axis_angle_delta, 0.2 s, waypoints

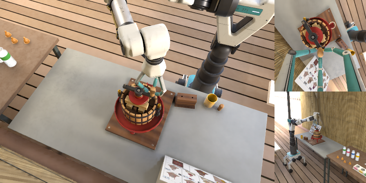R 486 -289 368, 1 3 -100, -46 89 2, 33, tips 0 -23 199, 20 11 199, -20 12 199. Base. Camera 885 -205 1091, -45 -17 -88, -32 95 -2

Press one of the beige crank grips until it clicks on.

position: 0.1 0.0 1.0; gripper: 3.3; thumb: 0.0 0.0 0.0; index: 0.0 0.0 0.0; middle: 0.0 0.0 0.0
base: 0.0 0.0 0.0
